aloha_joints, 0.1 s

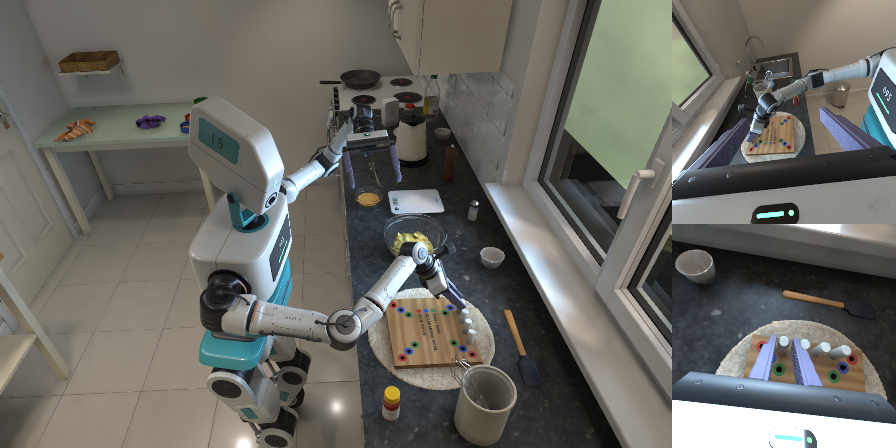R joints 78 1 -71 65 -137 77 50, 672 48 990, 59 11 -80, 18 -98 0, 28. L joints 72 66 -20 105 -51 84 -22, 398 204 1312, 26 -87 -43, -96 -27 -4, 128. Torso joints 375. Base. Camera 477 -928 2019, -14 78 -61, 99 15 -4
[1.265, 1.150, -0.345, 1.834, -0.883, 1.473, -0.383, 1.00, 1.362, 0.015, -1.231, 1.132, -2.396, 1.347, 0.867, 0.22, 0.375, 0.000, 0.000, 0.000]

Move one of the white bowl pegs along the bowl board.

[1.265, 1.150, -0.345, 1.834, -0.883, 1.473, -0.383, 1.00, 1.340, -0.005, -1.246, 1.071, -2.411, 1.292, 0.853, 0.22, 0.375, 0.000, 0.000, 0.000]
